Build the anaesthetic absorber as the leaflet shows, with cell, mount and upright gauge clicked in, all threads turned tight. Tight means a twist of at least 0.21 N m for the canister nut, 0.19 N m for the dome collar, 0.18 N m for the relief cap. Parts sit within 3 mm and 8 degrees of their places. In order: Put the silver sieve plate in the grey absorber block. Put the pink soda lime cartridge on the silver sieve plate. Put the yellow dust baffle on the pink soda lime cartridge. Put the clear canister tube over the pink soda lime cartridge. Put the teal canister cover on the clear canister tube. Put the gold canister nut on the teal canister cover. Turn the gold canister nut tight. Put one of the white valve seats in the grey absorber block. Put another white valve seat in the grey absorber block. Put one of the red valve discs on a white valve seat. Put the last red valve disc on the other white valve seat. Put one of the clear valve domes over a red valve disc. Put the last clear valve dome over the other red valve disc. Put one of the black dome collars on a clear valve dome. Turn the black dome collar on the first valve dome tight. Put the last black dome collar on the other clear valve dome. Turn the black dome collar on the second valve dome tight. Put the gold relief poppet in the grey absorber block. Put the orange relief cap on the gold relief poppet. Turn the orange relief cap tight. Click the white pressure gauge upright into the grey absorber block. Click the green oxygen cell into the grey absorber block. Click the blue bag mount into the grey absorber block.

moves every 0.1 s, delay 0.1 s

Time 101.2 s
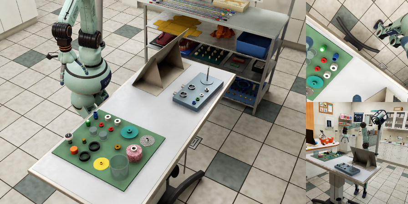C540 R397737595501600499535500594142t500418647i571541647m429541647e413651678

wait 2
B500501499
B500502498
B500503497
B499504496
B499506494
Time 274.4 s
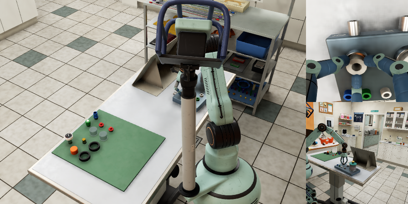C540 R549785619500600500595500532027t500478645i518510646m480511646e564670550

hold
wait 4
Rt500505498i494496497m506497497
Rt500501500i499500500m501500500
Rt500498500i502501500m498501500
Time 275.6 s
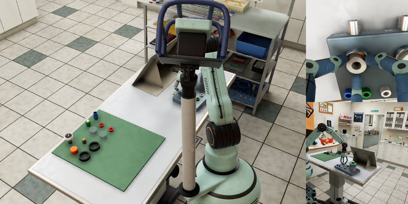C540 R549783619500600500595500532035t500474646i521512646m477513646e564669549

R482479487
R468487478t500498500i502501500m499501500
R455493471t500499501
R448499466t500499501i501501501
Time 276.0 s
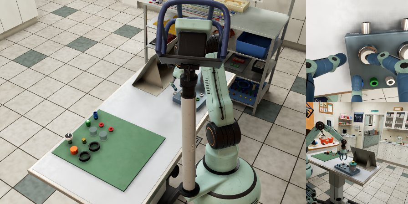C540 R541774613500600500595500532040t500472646i524514646m475514646e562665543

R447503464
R447505465
R446505465
R446505464
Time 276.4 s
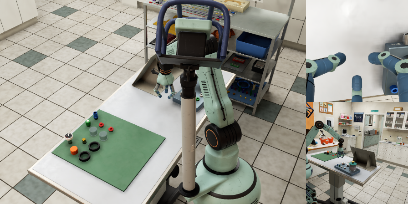C540 R518775598501600500595499532042t500471647i525515647m475514646e555663536

R446505464
R447505465
R447506465
R447506465
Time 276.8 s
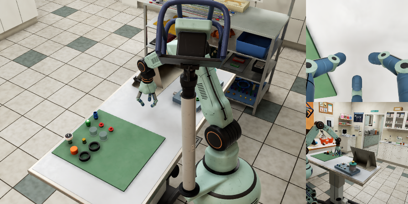C540 R494777582501600500595499532042t500471647i525515647m475514646e545665532

R445505465500499501500
R446505465
R447505465
R450505467
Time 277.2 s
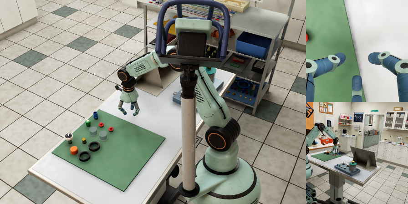C540 R471779567501600500595499533042t500471647i525515647m475514646e533669529

R454505469
R464504477
R475503484
R488501492
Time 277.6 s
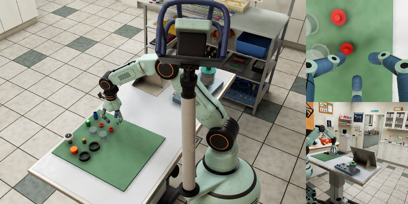C540 R452781554501600500595499533042t500471647i525515647m475514646e522676525

hold
R500500500
hold
R500501500t500505500i495497500m505497501
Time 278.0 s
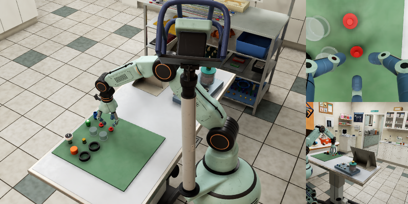C540 R448782552500600500595500532042t500471647i525515647m475514646e520677524

R500505501m508495501
R500510501t500506500i495497500m504498500
R499514500t500505500i495497500m505497500
R499515500t500502500i497498499m504498499
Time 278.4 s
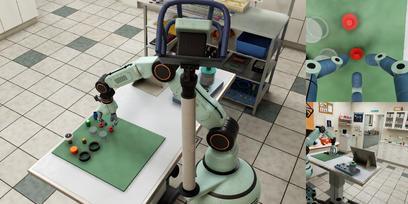C540 R448784552500600500595500533030t500477647i520512647m481511647e519678525

R500514500t500505498i493495497m509495497
R500511501t500503499i496498498m504498498
R500509500t500506498i493496497m506497497
R500507500t500500501i500500501m499500500
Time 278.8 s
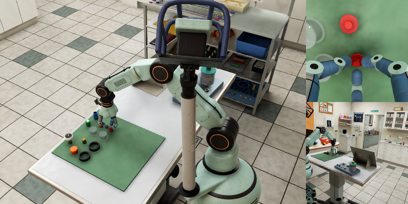C540 R448790552500600500595500532017t500482646i514508645m487507645e517681526

R500504500i503501502m496502502
Ri504502502
hold
Rt500499500
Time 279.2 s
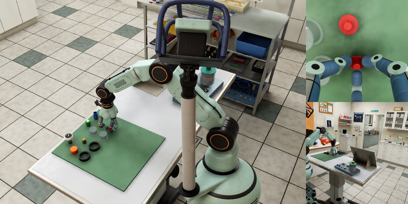C540 R448791552500600500595500532021t500482647i516509646m484509646e517682526

Rt500505500i496498500m504498500
Rt500505500
Rt500505500m504498500
Rt500505500i496498500m504497500
Rt500505500i496498500m504498500
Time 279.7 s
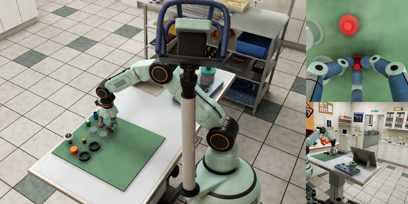C540 R448791552500600500595500532013t500486647i513507646m488507647e517682526

Rt500505500i496498500m505497500
Rt500502499i498498499m504498498
Rt500505496i493496495m508495494
Rt500509494i488493492m512492491
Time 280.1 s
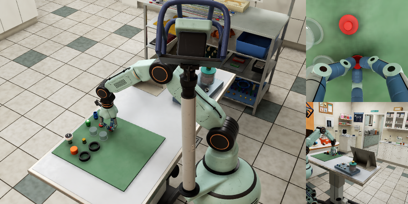C540 R448791552500600500595500533008t500489648i511507647m489507648e517682526

Rt500510494m512492492
R500498500t500509495m512493493
R500489500
R502479501
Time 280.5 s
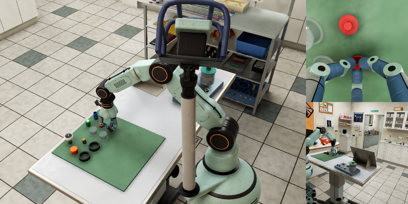C540 R448791552500600500595500532007t500489646i510506646m490506646e517681526

R512475505t500509496
R524477512
R538482519t500506497i492496496m507495496
R549488524
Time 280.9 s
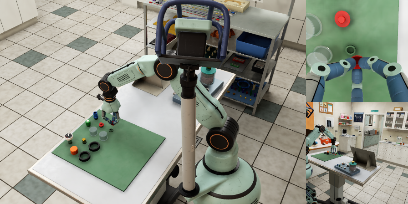C540 R453782555500600500595500533007t500489646i510506646m490506646e523675525

R555492527
R556495528t500507496i491495495m509494495
R555496528t500508496i490495494m510494494
R556496529t500509495i489494493m512493493
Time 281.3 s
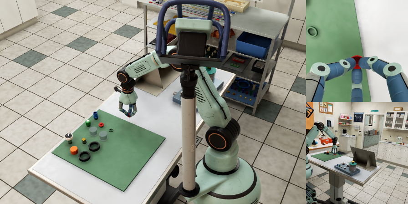C540 R476778566499600500595501532007t500489646i510506646m490506646e537666527

R554496531t500509496
R553497532i489494494
R553497535
R551496536
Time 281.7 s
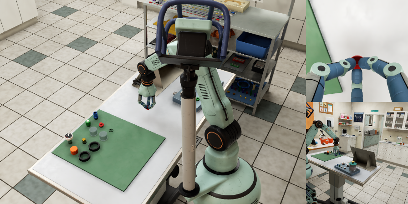C540 R500776579499600500595501532007t500489646i510506646m490506646e549661529

R550496538
R548497539
R546497541
R546497543
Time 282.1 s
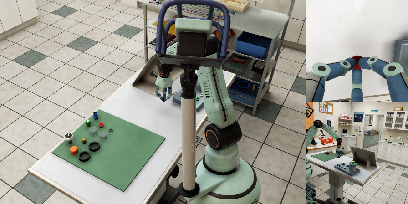C540 R521774595499600500595501533007t500489646i510506646m490506646e557661534

R545496545
R544496546
R542497546
R542498545
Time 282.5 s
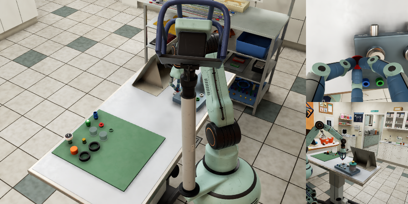C540 R541773615499600500595501533007t500489646i510506646m490506646e562665543

R539500542
R535503537
R524508526
R513512515
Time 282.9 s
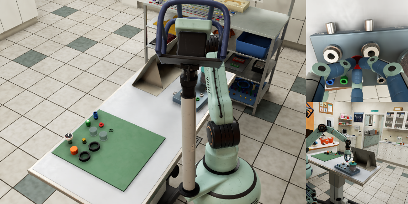C540 R558773633500600500595501533007t500489646i510506646m490506646e568673554

R505509506t500508496i491495495m509493495
Rt500506497i492496496m507494496
hold
hold
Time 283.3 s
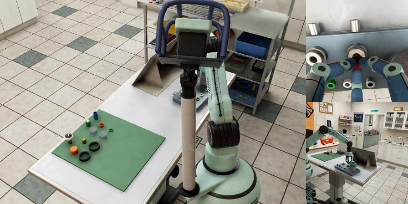C540 R562776637500600500595500533007t500489646i510506646m490506646e569676558

R500501500
R500503500
R499505500
R499506500
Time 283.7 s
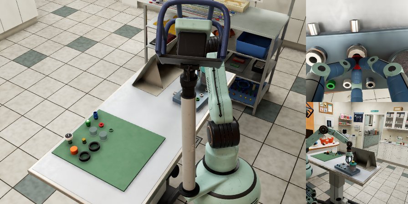C540 R562777637500600501595500533007t500489646i510506646m489505646e569676558

R500506499
R500505499
R500505500
R500506500
